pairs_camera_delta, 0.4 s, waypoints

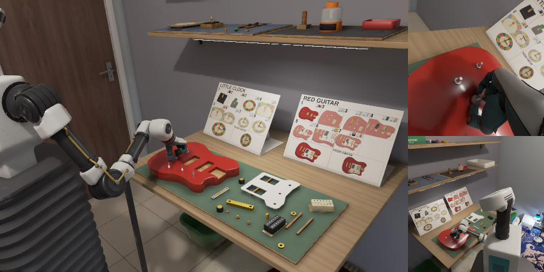R -128 105 1419, 8 91 40, 40 -40 82, 12, tips 17 28 106, 17 66 108, 7 44 74, -10 41 66, -22 39 59. Base. Camera 1504, -8 -91 -41

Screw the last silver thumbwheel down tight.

position x=+0 y=+0 z=+1 rotation rx=-3.6 ry=-45.0 rz=-19.3 grip=-1 thumb thumb_x=+0 thumb_y=+2 thumb_z=+0 index index_x=+0 index_y=-3 index_z=+0 middle middle_x=+0 middle_y=+0 middle_z=+0 little little_x=+1 little_y=+0 little_z=+0 | base forward=+0 left=+0 turn_left=+0.0
